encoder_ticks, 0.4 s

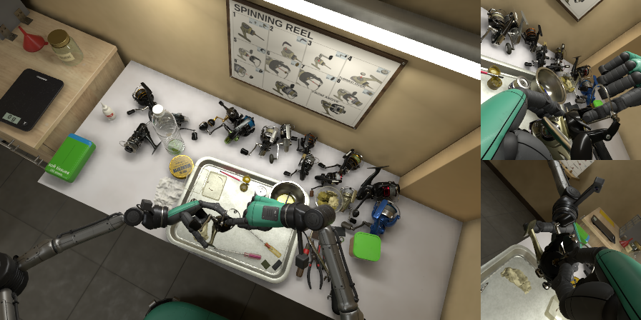R joints 84 35 -65 76 119 -76 -67, 552 -53 181, -1 27 -96, -19 95 27, 0, tips 33 78 95, 29 108 122, 6 40 64, -10 38 59, -22 38 55. L joints 63 59 -70 106 139 -24 20, 503 32 164, -27 -95 -14, -95 23 22, 82, tips 13 5 125, 23 -91 126, 4 -94 126, -10 -43 56, -22 -42 51. Torso joints 198. Base. Camera 399 -78 1039, 34 12 -93, 35 -94 0
2999,2451,1305,2912,3408,1188,1281,0,33,78,95,29,108,122,6,40,64,-10,38,59,-22,38,55,2759,2715,1252,3255,3630,1779,2278,82,13,5,125,23,-91,126,4,-94,126,-10,-43,56,-22,-42,51,198,0,0,2048

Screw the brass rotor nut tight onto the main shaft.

3009,2435,1307,2876,3407,1167,1265,0,33,78,95,32,110,121,6,40,64,-10,38,59,-22,38,55,2760,2716,1252,3256,3630,1781,2280,68,19,-35,126,22,-69,126,5,-79,125,-10,-44,56,-21,-42,51,198,0,0,2048
